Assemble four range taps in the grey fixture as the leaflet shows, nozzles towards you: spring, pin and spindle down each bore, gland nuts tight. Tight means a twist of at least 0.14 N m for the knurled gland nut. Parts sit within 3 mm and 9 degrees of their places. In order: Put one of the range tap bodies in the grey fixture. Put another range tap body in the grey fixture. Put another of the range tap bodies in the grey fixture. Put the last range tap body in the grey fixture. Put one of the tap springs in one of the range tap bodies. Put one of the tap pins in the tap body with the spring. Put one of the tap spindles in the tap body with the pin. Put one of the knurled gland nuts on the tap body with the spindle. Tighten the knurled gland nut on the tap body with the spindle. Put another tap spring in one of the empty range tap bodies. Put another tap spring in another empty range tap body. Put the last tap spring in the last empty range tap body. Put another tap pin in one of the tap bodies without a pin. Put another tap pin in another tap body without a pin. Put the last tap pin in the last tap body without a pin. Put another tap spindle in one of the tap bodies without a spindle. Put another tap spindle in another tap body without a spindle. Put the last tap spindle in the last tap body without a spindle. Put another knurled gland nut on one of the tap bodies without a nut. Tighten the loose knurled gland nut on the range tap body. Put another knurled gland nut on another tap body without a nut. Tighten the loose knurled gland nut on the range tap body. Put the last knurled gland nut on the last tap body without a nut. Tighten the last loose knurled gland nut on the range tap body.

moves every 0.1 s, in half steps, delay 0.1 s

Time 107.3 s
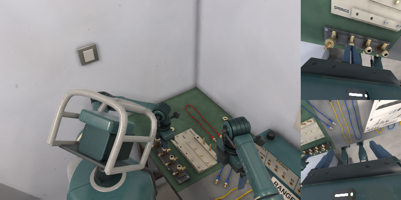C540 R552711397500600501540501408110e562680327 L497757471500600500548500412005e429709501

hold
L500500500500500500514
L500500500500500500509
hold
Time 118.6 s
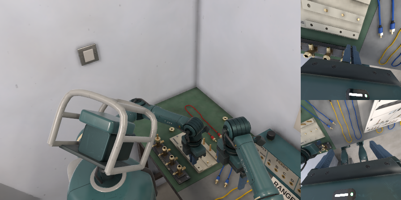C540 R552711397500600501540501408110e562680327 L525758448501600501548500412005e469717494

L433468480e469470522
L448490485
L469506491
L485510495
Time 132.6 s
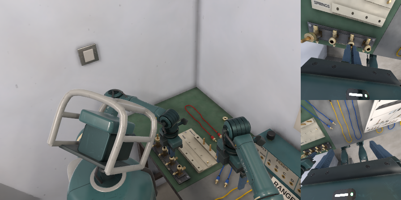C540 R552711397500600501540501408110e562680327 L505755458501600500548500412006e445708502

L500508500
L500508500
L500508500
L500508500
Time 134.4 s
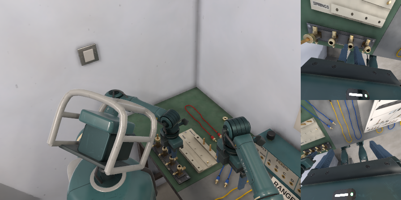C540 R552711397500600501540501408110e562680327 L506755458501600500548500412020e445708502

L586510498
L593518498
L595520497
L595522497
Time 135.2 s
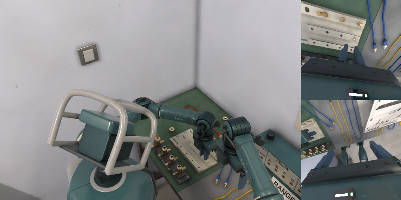C540 R552711397500600501540501408110e562680327 L542761457500600500548500412020e475715492

L514526500
L503514501
hold
hold
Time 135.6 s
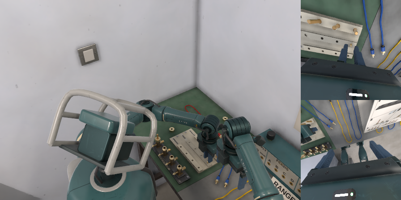C540 R552711397500600501540501408110e562680327 L545766457501600500548500412020e478717490

L500510500
L500518500
L499522498
L499518498
L500514500
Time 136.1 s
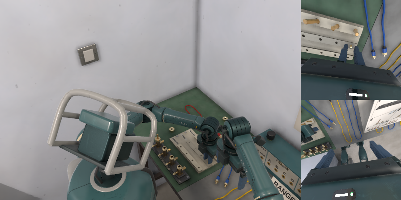C540 R552711397500600501540501408110e562680327 L545769457501600500548500412020e478718490

L501508502
hold
hold
L499500498500500500487
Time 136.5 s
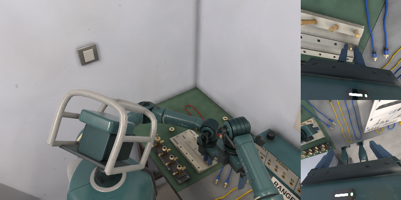C540 R552711397500600501540501408110e562680327 L545771457501600500548500412020e477719490

hold
L500500500
hold
L500498500
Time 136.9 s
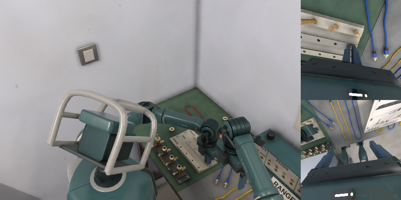C540 R552711397500600501540501408110e562680327 L545771457501600500548500412006e477719490

L500486500
L499472498500500500497
L483458492
L463450486
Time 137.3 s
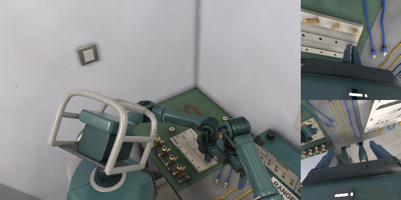C540 R552711397500600501540501408110e562680327 L544767457501600500548500412005e478718490

L440450479500500500508
L424456472
L414462469
L413466467
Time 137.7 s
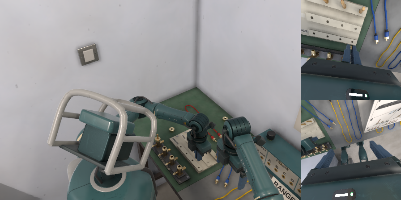C540 R552711397500600501540501408110e562680327 L531757452502600501548500412005e472714494

L417474469
L426484473
L445500480
L468512487
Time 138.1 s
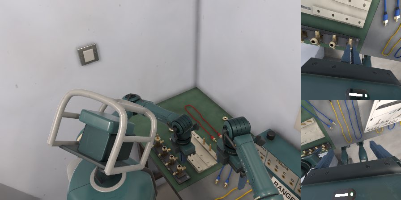C540 R552711397500600501540501408110e562680327 L515752446502600501548500412005e464713498

L487512494
L496506498
hold
hold
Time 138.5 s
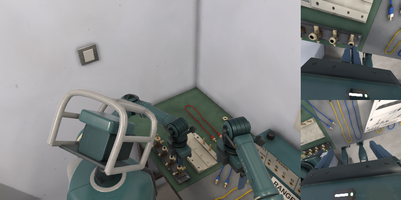C540 R552711397500600501540501408110e562680327 L512754444501600500548500412005e462713498

hold
L500504500
L500510500
L500512500
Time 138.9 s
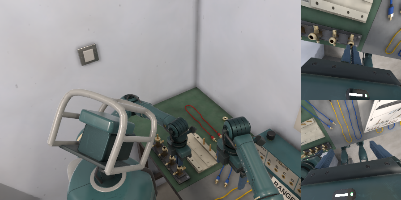C540 R552711397500600501540501408110e562680327 L512754444501600500548500412006e462713498

L500508500
L500506500
L500508500
L500510500
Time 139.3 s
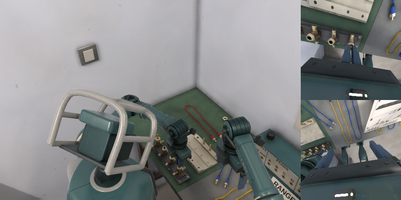C540 R552711397500600501540501408110e562680327 L512756444501600500548500412006e461714498

L500508500
hold
L500502500
hold
hold
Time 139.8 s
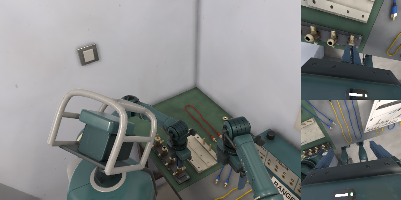C540 R552711397500600501540501408110e562680327 L512758444501600500548500412006e461715498

L500500500500500500514
L498500501500500500508
hold
hold
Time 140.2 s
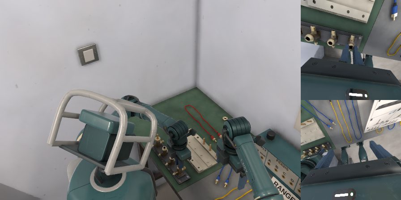C540 R552711397500600501540501408110e562680327 L512758444501600500548500412014e461715498

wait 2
L503496501500500500508
L513482513
L526468531500498500500
L545472557500494500500
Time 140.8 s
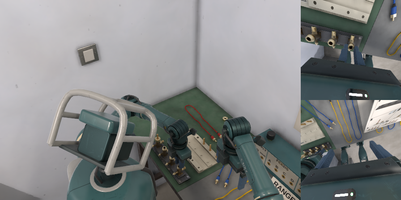C540 R552711397500600501540501408110e562680327 L513756445501600500548500412022e461714498

L558482574500490500500
L566492583500486500500
L568496582502486499500
L570500581502486499500
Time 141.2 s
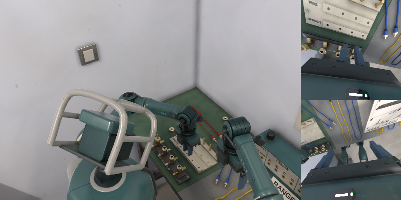C540 R552711397500600501540501408110e562680327 L524752460501600500554500416022e462711499

L570504581502486499500
L565512577502488499500
L557518568502490499500
L542520549
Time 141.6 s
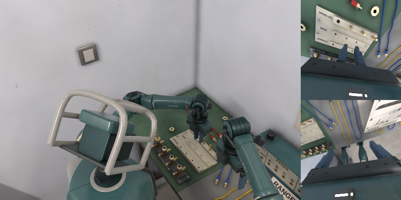C540 R552711397500600501540501408110e562680327 L538753476500600500562500421022e467710497

L527522532502496499500
L512516516
L503508505
hold
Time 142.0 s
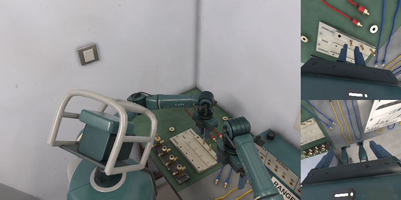C540 R552711397500600501540501408110e562680327 L544756484500600501564500423022e471711495

hold
L500512500
L502524499
L501530497
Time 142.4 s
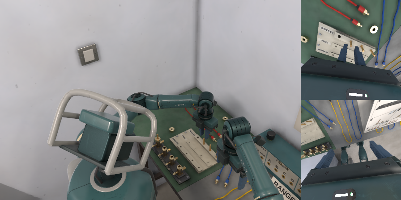C540 R552711397500600501540501408110e562680327 L544757484501600501564500423022e471711495

L499528498
L500520500
L501512502
hold
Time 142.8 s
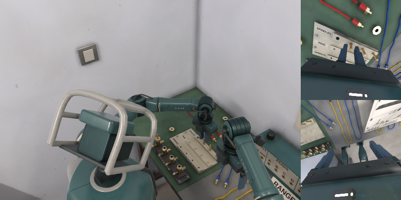C540 R552711397500600501540501408110e562680327 L544763484501600501564500423022e470713495

L500502500
L500500500500500500478
hold
L500500500
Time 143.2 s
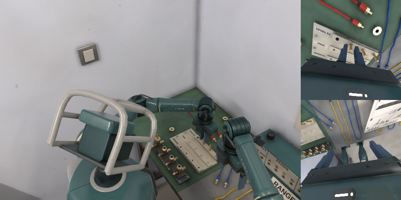C540 R552711397500600501540501408110e562680327 L544764484501600501564500423017e470713495

hold
L500498500
L500482500
L500466500
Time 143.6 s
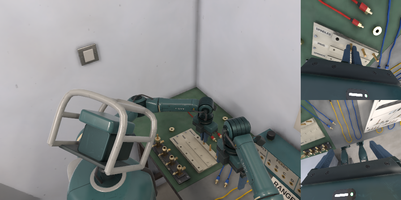C540 R552711397500600501540501408110e562680327 L544764484501600501564500423007e470713495

L500456500
L496458498
L482456495
L463456490
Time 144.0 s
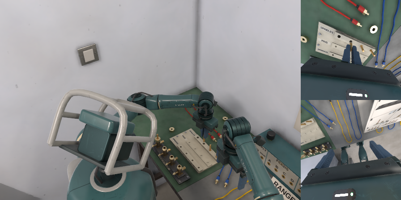C540 R552711397500600501540501408110e562680327 L544756484501600501564500423007e471710496

L436460484
L415468478
L401476474
L399480474
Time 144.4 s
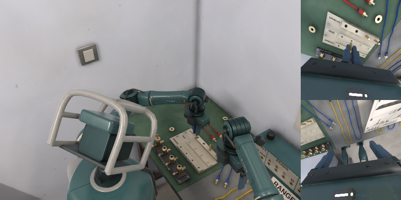C540 R552711397500600501540501408110e562680327 L532748481501600502564500423007e461707500

L399486474
L401490474
L407496476
L416502479
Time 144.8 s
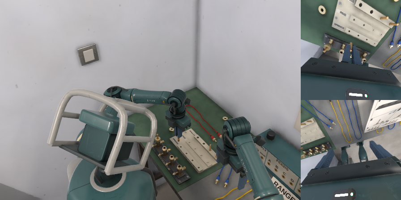C540 R552711397500600501540501408110e562680327 L511744475501600502564500423007e443704503

L438514484
L463520490
L483516496
L494506499
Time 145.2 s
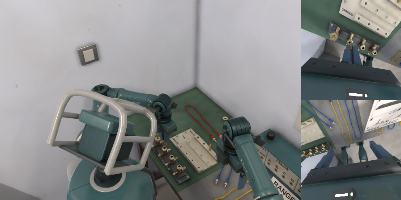C540 R552711397500600501540501408110e562680327 L498746472501600501564500423007e431701503

hold
hold
L500502500
L500508500
L500510500498500501500
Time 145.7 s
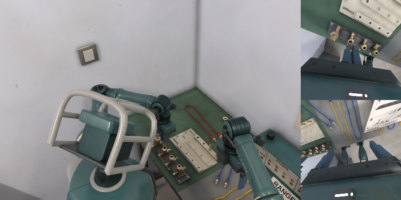C540 R552711397500600501540501408110e562680327 L497747471501600501564500423007e430701503

L501510502
L500510500
L500512500
L500510500
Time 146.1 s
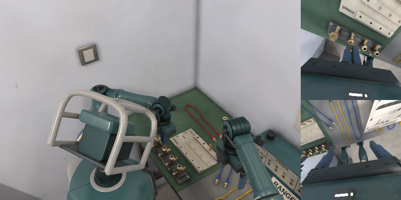C540 R552711397500600501540501408110e562680327 L497749471500600500564500423007e430701503

L500510500
L499510498
L500510500
L500510500
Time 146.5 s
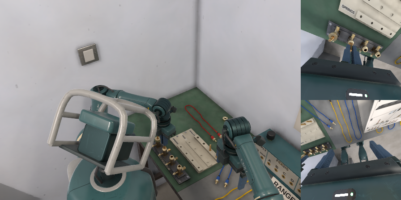C540 R552711397500600501540501408110e562680327 L497751471500600500564500423007e429701503

L500510500
L500510500
L500512500
L500510500
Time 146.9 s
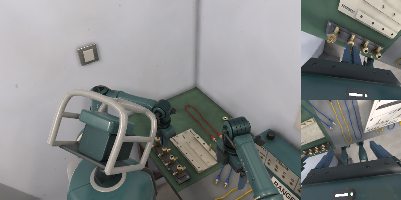C540 R552711397500600501540501408110e562680327 L497754471500600500564500423007e429702502

L500500500
hold
hold
hold
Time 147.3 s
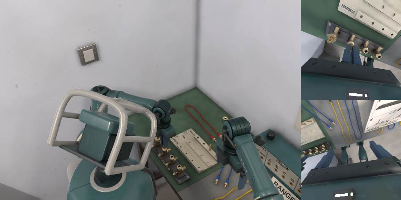C540 R552711397500600501540501408110e562680327 L497753471500600500564500423007e429702502

hold
hold
L500500500500500500514
L500500500500500500509
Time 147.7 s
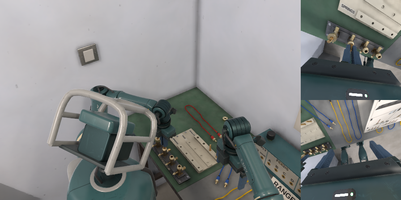C540 R552711397500600501540501408110e562680327 L497753471500600500564500423007e429702502

hold
hold
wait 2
L500484500500500500506
L500458500
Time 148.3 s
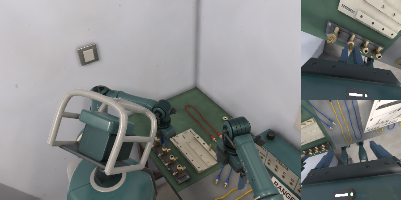C540 R552711397500600501540501408110e562680327 L497753471500600500564500423016e429702502

L519450500500502500500
L552468500
L581492501500504500500
L598506502500506500500
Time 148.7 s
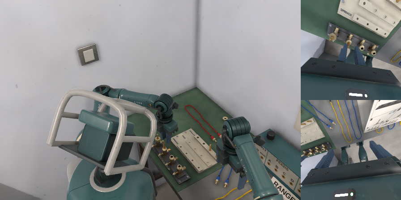C540 R551711397500600501540501408110e562680327 L502746471501600500564500423022e435703503

L605510505502506499500
L607514506502506499500
L606516504502506499500
L608516503502506499500
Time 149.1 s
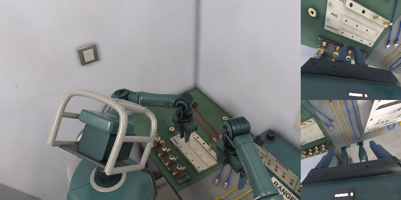C540 R552711397500600501540501408110e562680327 L523747472500600500560500420022e456709501

L603518502501506497500
L595522502501506497500
L573528504
L543534504502502499500
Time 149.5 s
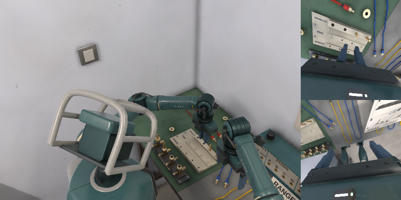C540 R552711397500600501540501408110e562680327 L544751473500600500557500418022e474711494

L517530504
L504516502
hold
hold
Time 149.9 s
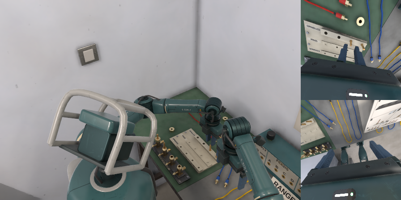C540 R552711397500600501540501408110e562680327 L550756473500600501556500417022e478712491

L500514500
L500526500
L500532500
L500528500
